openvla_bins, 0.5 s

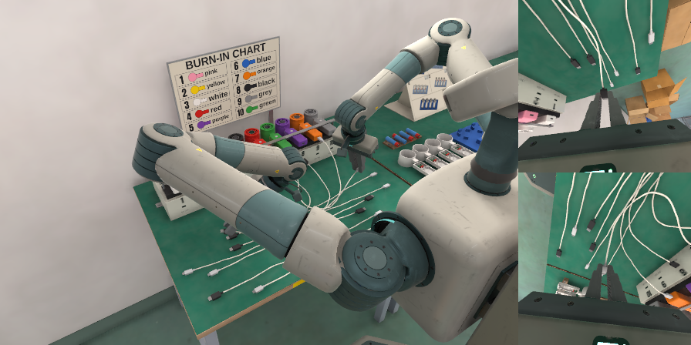R 332 -18 1165, 31 54 79, -74 -38 55, 12. L -83 155 987, -63 69 36, 20 60 -77, 16. Base. Camera 1657, -5 -78 -62

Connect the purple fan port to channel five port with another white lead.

100 108 143 125 75 87 0 142 88 164 131 186 173 0 128 128 128
